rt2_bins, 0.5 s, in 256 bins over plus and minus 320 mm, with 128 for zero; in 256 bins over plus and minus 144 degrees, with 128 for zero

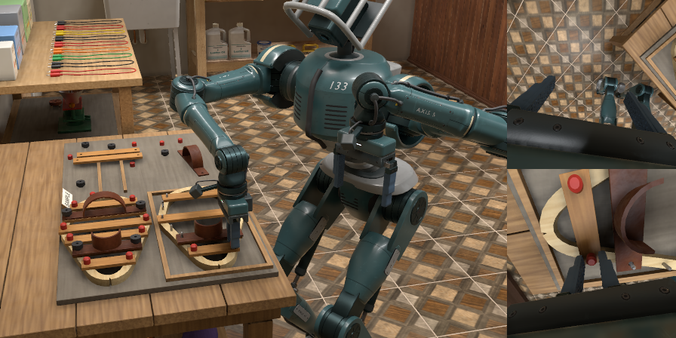R 453 33 57, -1 1 -100, -46 -89 -1, 23. L 380 342 274, 0 0 -100, 0 -100 0, 110. Base. Camera 1371 1055 855, -63 -66 -41, -72 69 0

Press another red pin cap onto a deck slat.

0 126 125 138 128 128 128 181 128 128 128 128 128 128 0 128 128 128
